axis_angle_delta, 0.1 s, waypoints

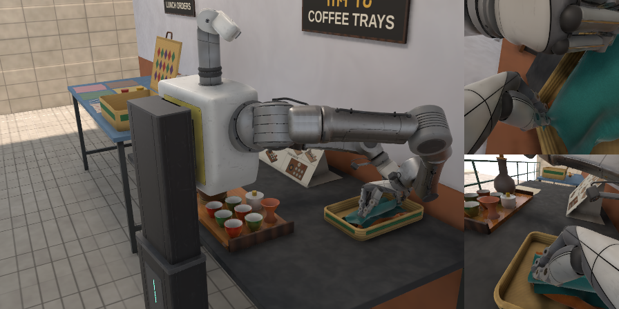R 537 -157 63, -46 5 -89, 12 99 0, 0, tips 18 45 135, 26 52 135, 6 51 136, -11 51 132. L 724 -160 63, 40 -5 -91, 12 99 0, 0, tips 17 -44 136, 25 -54 136, 7 -52 136, -11 -51 131. Base. Camera -575 -1086 828, 50 79 -36, 83 -55 -4

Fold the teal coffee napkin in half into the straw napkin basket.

right position: 0.0 -0.3 -0.2; rotation: 0.80 -0.16 -0.57 0.6; thumb: 0.3 2.0 -0.7; index: -0.3 -0.9 -0.4; middle: 0.0 -0.6 -0.3; ring: 0.0 0.1 -0.1
left position: 0.2 -0.1 -0.2; rotation: 0.32 0.47 -0.82 0.6; thumb: 0.3 -2.2 -0.8; index: -0.3 1.2 -0.4; middle: -0.1 0.6 -0.3; ring: 0.0 -0.1 0.0
base: 0.0 0.0 0.0
